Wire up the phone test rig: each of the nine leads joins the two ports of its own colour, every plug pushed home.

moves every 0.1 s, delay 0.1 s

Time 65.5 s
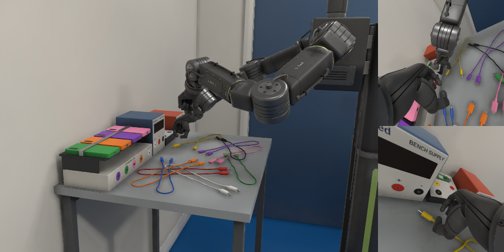C513 R491595610485598491434496575006t514526590i515553592m506537562r492534556l482533550e569531643 L502563567500600500533500405006t515474591i515448592m505463562r492466555l482467550e553534487

hold
R502507501e499500496
R502515502
R502520502
R502521502
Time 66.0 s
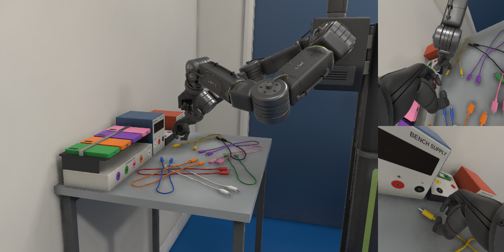C513 R491599610485598491435496575006t514526590i515553592m506537562r492534556l482533550e569532642 L502563567500600500533500405006t515474591i515448592m505463562r492466555l482467550e553534487

R502517501
R502512501
R501506501
hold
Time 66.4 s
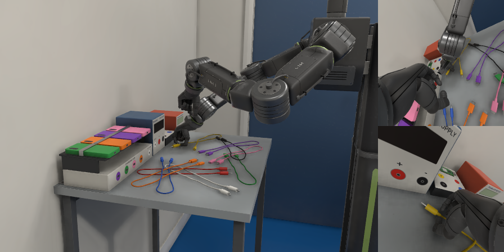C513 R491603610485598491434496575006t514526590i515553592m506537562r492534556l482533550e570534640 L502562567500600500533500405006t515474591i515448592m505463562r492466555l482467550e553534487

hold
Rt500503500i500497500
Rt500505500i500495500
Ri500495500
Ri501495500
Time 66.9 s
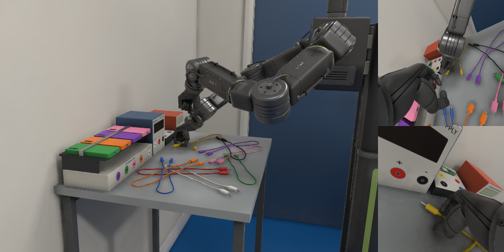C513 R491604610485598491434496575002t515529590i515549592m506537562r492534556l482533550e570534640 L502563567500600500533500405006t515474591i515448592m505463562r492466555l482467550e553534487

Ri501495500
Rt500502501i501495500
Rt500499500i500499499
Rt500504498i500496497m500500498r500500498l500500498
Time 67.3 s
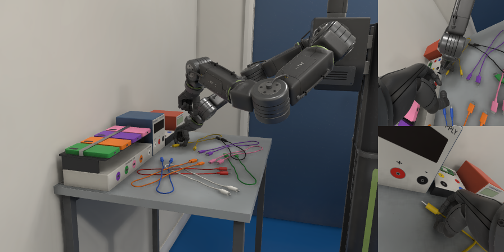C513 R491603610485598491434496575000t515530591i516545592m506537562r492534556l482533550e570534640 L502562567500600500533500405006t515474591i515448592m505463562r492466555l482467550e553534487

Ri500495497m500500497l501500498
Ri501495498r500500497
Rm500500497l501500498
Rt500503500i500497499m500500497r500500498
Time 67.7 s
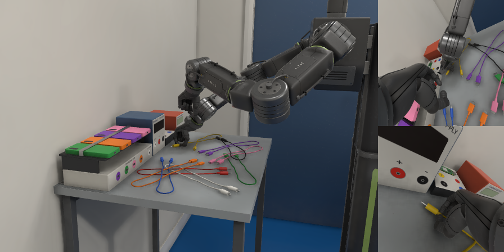C513 R491604610485598491434496575000t515531590i516544592m506537560r492534553l483533548e570534640 L502563567500600500533500405006t515474591i515448592m505463562r492466555l482467550e553534487

Rt500502500r500500498l500500498
Rr500501498
Rl500501499
Rt501503499i501496498
Rm500500499r500501499l500501499
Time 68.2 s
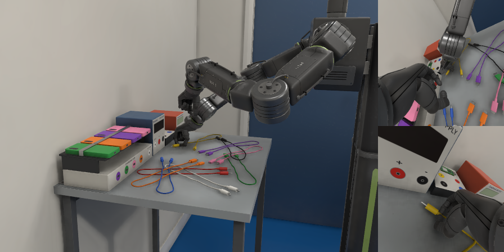C513 R491603610485598491434496575000t515530590i516545592m506537557r492534551l482534546e570534640 L502562567500600500533500405006t515474591i515448592m505463562r492466555l482467550e553534487

R502497501t500504498
R501494501m500501498r500501498l500500499
R502485503499502500500t500504499l500500499
R505473508498506499500t500502499i500497498r500500499
